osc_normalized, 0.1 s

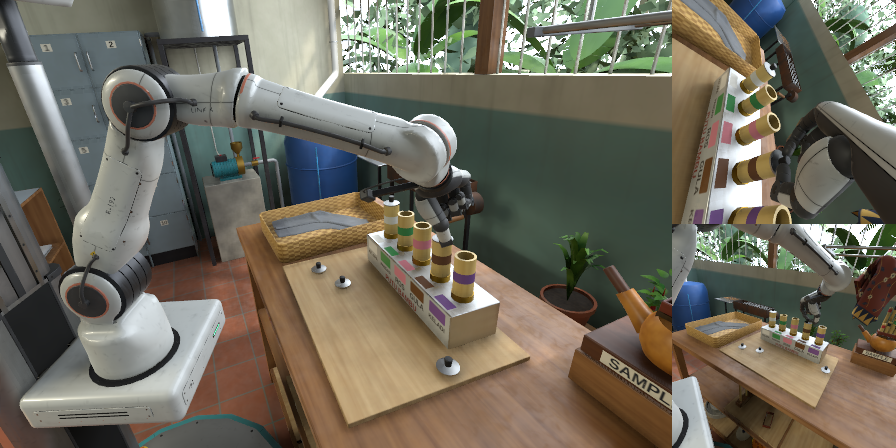R 727 130 201, 34 5 -94, 18 98 12, 3, tips 24 50 153, 25 86 157, 9 63 94, -14 59 84, -31 58 76. Base. Camera 518 -566 568, -3 91 -42, 100 0 -7

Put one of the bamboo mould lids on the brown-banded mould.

[-0.038, 0.020, 0.037, -0.004, -0.004, 0.026, 0.81, 0.000, -0.034, 0.004, -0.001, 0.026, 0.000, 0.000, -0.003, 0.018, 0.000, -0.006, 0.012, -0.001, 0.000, 0.006, 0.000, 0.000, 0.000]
